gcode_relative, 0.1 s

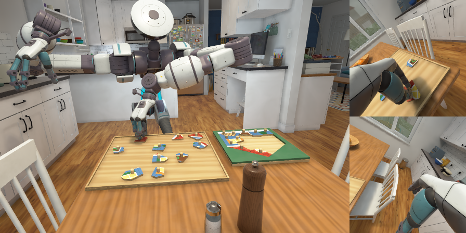R 519 -537 313, 0 0 -100, 82 -57 0, 119, tips 21 -14 152, 30 130 154, 6 130 155. L 533 -168 37, 0 0 -100, -82 58 0, 0, tips 21 -44 153, 25 -71 155, 9 -54 89. Base. Camera 1424 -269 407, -91 28 -31, 30 95 -4

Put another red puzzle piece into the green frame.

T2 G91 G1 X0.4 Y1.0 Z11.2 A0.0 B0.0 C0.0 S0.2
